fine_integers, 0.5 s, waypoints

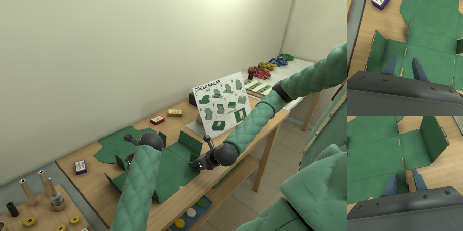R 554 -149 41, 70 -15 -69, -21 -98 0, 40. L 715 71 105, 53 -12 -84, -21 -98 0, 40. Base. Camera 211 551 770, 47 -71 -53, -83 -56 2
55382,-14897,4077,27999,-2968,11917,4028,71535,7058,10470,29401,-3170,8644,3985,0,0,0

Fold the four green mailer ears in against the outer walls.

55431,-14846,3458,28092,-2992,11822,28,71618,6993,10450,29394,-3166,8654,3985,-1,2,-1
